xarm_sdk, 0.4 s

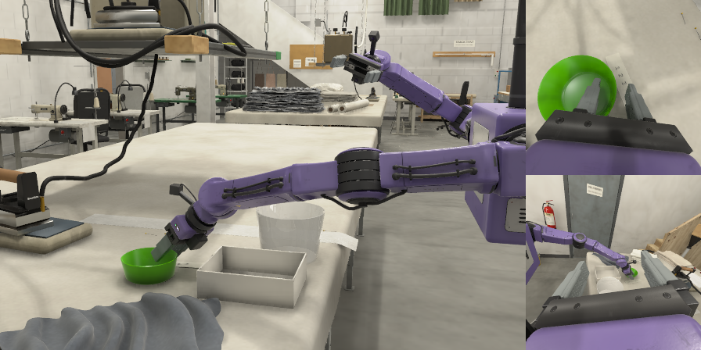R 427 -279 460, 29 96 -7, 90 -24 37, 94. L 806 107 40, 69 -16 -71, -37 -92 -15, 46. Camera 311 1182 461, 23 -95 -20, -97 -24 0
right.set_servo_cartesian([426.6, -278.6, 459.7, 100.7, -67.7, 153.4])
right.set_gripper_position(850)
left.set_servo_cartesian([805.9, 106.6, 40.1, -167.9, -43.6, -30.6])
left.set_gripper_position(415)

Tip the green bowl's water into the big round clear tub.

right.set_servo_cartesian([426.7, -278.8, 459.6, 100.6, -67.7, 153.5])
left.set_servo_cartesian([806.3, 106.4, 40.7, -167.7, -43.6, -30.6])
left.set_gripper_position(3)
